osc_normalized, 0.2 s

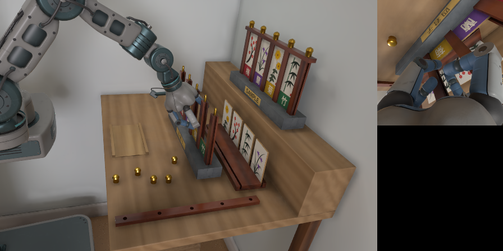R 608 -117 115, 50 -4 -87, 86 -6 50, 15, tips 0 -8 157, 21 0 125, 0 26 157, -21 0 125. Base. Camera 250 -878 595, 35 79 -50, 93 -36 9

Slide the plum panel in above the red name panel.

[-0.026, 0.049, 0.269, 0.000, 0.009, -0.013, 0.81, 0.000, 0.000, 0.000, 0.000, 0.000, 0.000, 0.000, 0.000, 0.000, 0.000, 0.000, 0.000, 0.000, 0.000, 0.000]
